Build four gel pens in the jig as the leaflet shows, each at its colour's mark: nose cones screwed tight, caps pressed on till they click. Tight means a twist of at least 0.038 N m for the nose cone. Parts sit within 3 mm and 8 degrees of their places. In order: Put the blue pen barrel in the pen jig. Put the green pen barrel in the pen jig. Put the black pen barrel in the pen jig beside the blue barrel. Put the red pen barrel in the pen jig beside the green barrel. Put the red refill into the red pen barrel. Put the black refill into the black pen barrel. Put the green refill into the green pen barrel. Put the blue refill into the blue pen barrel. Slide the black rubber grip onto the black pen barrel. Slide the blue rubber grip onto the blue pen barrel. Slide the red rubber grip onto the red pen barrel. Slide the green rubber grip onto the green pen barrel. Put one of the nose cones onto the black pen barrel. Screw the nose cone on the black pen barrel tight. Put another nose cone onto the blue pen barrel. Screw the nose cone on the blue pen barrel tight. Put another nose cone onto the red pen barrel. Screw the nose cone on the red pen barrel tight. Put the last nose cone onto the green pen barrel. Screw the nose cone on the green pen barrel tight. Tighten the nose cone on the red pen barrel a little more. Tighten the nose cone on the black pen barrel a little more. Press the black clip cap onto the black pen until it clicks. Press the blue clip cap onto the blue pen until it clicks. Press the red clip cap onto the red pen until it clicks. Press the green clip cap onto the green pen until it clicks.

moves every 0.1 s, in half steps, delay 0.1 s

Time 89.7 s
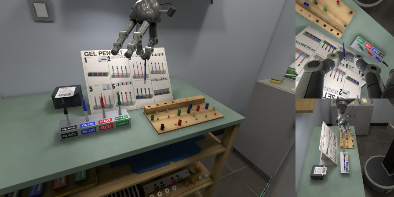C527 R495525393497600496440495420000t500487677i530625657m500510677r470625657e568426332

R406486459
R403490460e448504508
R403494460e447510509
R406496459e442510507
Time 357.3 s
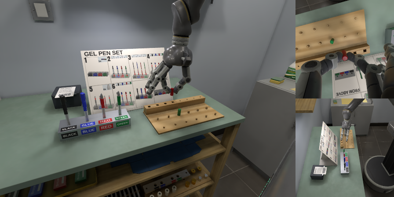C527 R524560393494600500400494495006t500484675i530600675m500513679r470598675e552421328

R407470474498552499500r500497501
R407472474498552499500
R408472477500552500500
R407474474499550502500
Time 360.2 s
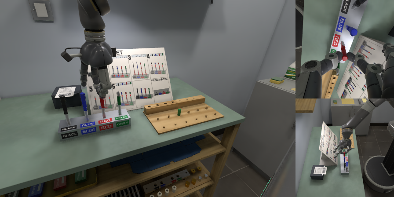C527 R457557375495600506440492580006t500484675i530599675m500513678r470595676e506422312

R501516498
hold
hold
hold
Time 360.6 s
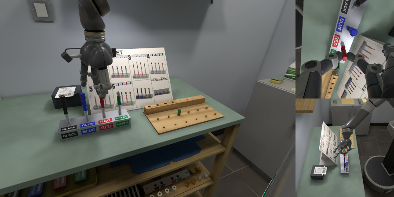C527 R457557375495600506440492580006t500484675i530599675m500513678r470595676e506423312

hold
R503508499t500524489m500459475
R503502499t500510496m500481492
R501502498t500499500m500500501
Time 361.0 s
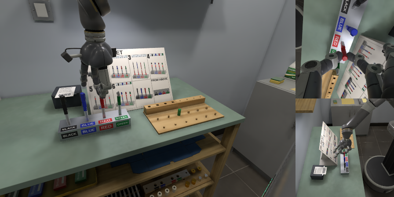C527 R457557375495600506440492580007t500483675i530599675m500513678r470595676e506422312

R501502498t500498500m500501500
Rt500498500m500502500
R500500500t500497500m500503499
R500488500t500493500i500511494m500508499r500512494
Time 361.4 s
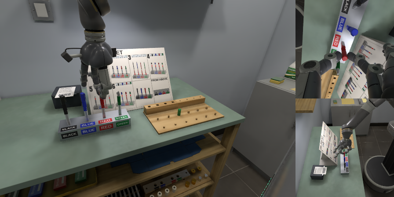C527 R458557374495600506440492580012t500481676i530599675m500516679r470595676e506422312

R500474500t500493500i500518488r500520489
R504458500t500497500i500516489m500504500r500520488
R512450502r500516489
R536460509500494500500t500501500i500507495r500511491
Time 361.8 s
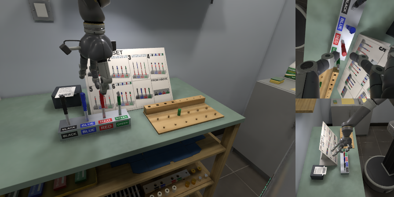C527 R458550375495600506440492580025t500475676i530613667m500522678r470615665e508420310

R565478515498484499500i500506495r500507494
R587496521498476499500i500505496r500503497
R598512522498468499500i500507494r500505496
R598520522500462500500
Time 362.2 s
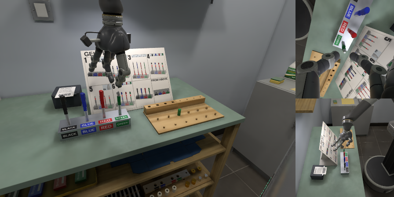C527 R473546378495600505429493570024t500476676i530620661m500522678r470621660e517415310

R598526522500460500500r500503497
R597530524498456499500
R595532523498454499500i500501499
R593534522501454498500
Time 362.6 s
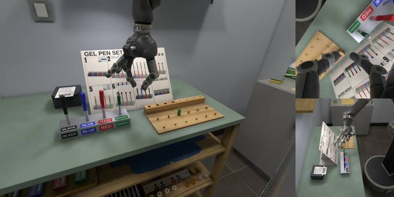C527 R495552383494600503410493543024t500476676i530624658m500522678r470625657e530414317

R594538520501456498500
R593540522500458500500
R591542521498460499500e550526534
R589546522501462498500
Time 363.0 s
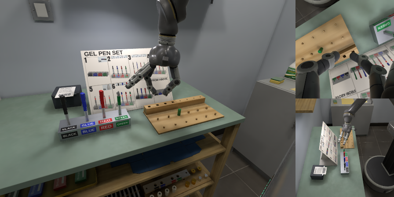C527 R513560387493600501401493514024t500476676i530623658m500522678r470625657e543418325

R585550520501468498500
R575552517500478500500
R563552514500488500500
R538542510
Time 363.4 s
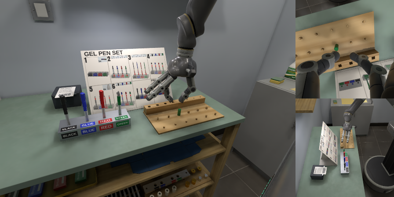C527 R534572392494600499401494489024t500476676i530623658m500522678r470625657e554425332

R519528503i500502498
R506512501
hold
hold
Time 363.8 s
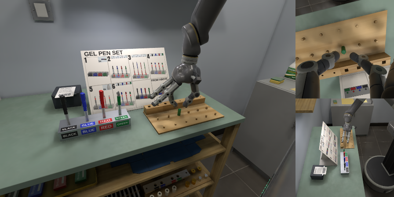C527 R537577393494600499401494488024t500476676i530623659m500522678r470625657e557430336

R498506499
R499514502
R499522502
R500526500
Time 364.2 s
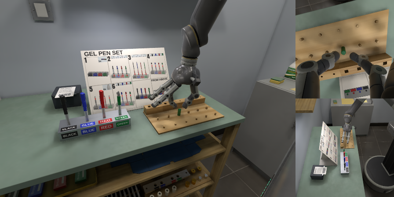C527 R537579393494600499401494488024t500476676i530623659m500522678r470625657e557431336

R500524500
R500522500
R500518500
R501512498
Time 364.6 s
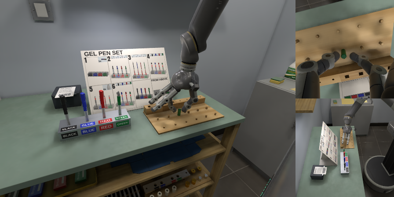C527 R537585393494600499401494488024t500476676i530623659m500522678r470625657e556435339

R501506498
hold
R500500500500498500500
hold
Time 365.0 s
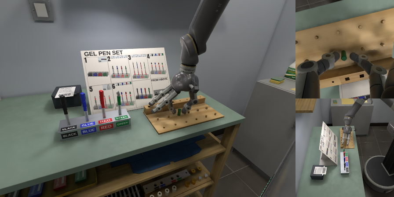C527 R537586393494600499401494488024t500476676i530623659m500522678r470625657e556436340

hold
Rt500508500m500491500
hold
Rm500490499
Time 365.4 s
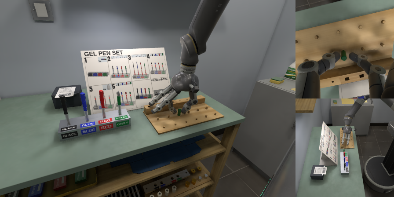C527 R537586393494600499401494488016t500479676i530623659m500518679r470625657e556436340

hold
Rt500504500m500491499
Rt500506499m500489498
Rt500508499m500488498
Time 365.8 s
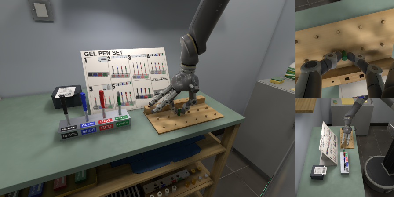C527 R537586393494600499401494488010t500481677i530623659m500514679r470625657e556436340

Rt500510498m500486496
Rt500511496m500484493
Rt500512495m500485494
hold
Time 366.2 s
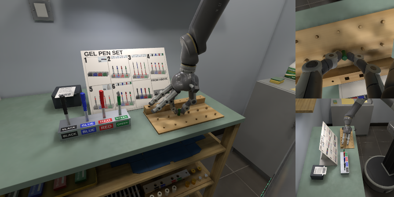C527 R537586393494600499401494488008t500482677i530623659m500513680r470625657e556436340

hold
R500488500t500513495i500500499m500478490r500497503
R497474501500502500500t500524488i500497503m500462478r500493506
R483460498500506500500t500533482i500494505m500450466r500493506
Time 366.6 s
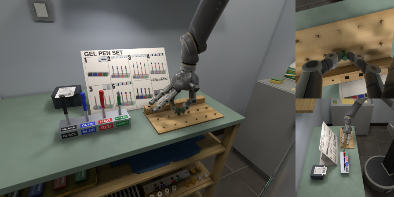C527 R537584393494600499401494488008t500483677i530621661m500513680r470624658e556435339

R464450491500516500500i500493506r500492506
R439444487500536500500i500492506r500492506
R420442483500554500500t500531483i500493505r500492506
R413446484500566500500i500496503r500492505
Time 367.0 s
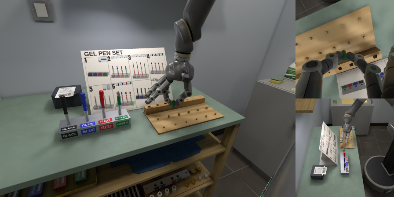C527 R527573391494600501401494508006t500484676i530611668m500513680r470613666e551427334

R416450483498574499500r500492505
R418456482498576499500r500492505
R417458484500576500500r500492504
R417458484500576500500
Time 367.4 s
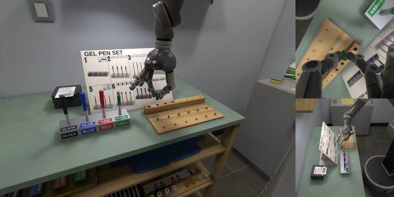C527 R509562387495600504421494561006t500484676i530608670m500513680r470604672e534419324

R417458484500574500500
R411460483500572500500i500499500r500495502
R405460482500568500500
R407466483500552500500
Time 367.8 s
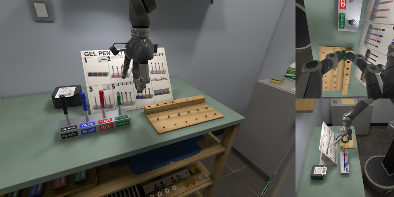C527 R489553384498600506466494594006t500484676i530607671m500513680r470597675e518416313

R417474484500534500500i500495503
R442488489498516499500i500493504
R467500493500504500500
R483504498
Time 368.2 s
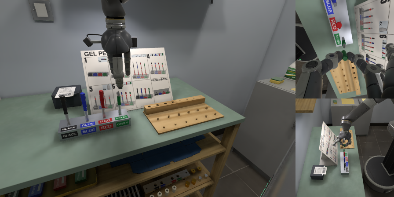C527 R474548381500600506488494599006t500484676i530602673m500513680r470595676e508418307

Ri500497501
hold
Ri500497501
Ri500496501
R501508498508500502500
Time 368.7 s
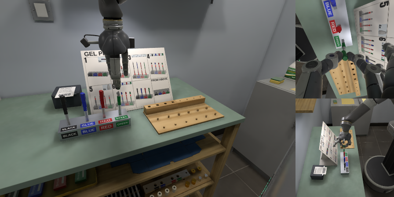C527 R472549380499600506488494599006t500484676i530597675m500513680r470595676e507418307

R501516498516500504500
R501518498511500504500
R500518500
R502520501502500501500
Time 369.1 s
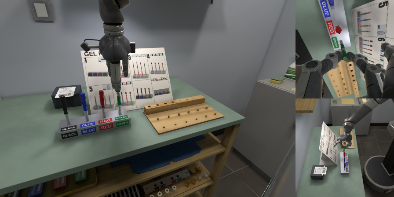C527 R473552380497599513488486598006t500484676i530594676m500513680r470595676e507417305

R502520501
R501516498
R500514500
R500514500
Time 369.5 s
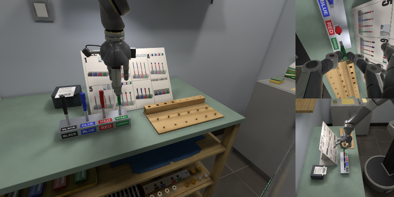C527 R473556380497599514488486598006t500484676i530594676m500513680r470595676e506419306

R501514498
R501516498
R500518500
R501518498
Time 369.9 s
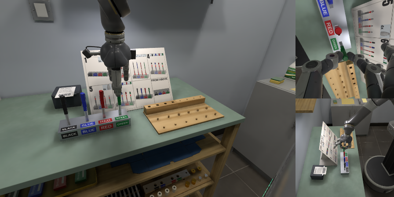C527 R472557380496599515488485598006t500485675i530594676m500514680r470595676e505419307

hold
R501516498
hold
hold
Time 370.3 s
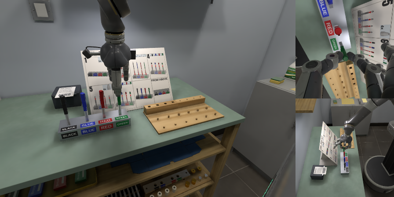C527 R472557380496599515488485598006t500485675i530594676m500514680r470595676e505419307

R501508498t500523489m500460478
R501502498t500508497m500485495
R501502498t500499500m500501500
Rt500498500m500501500
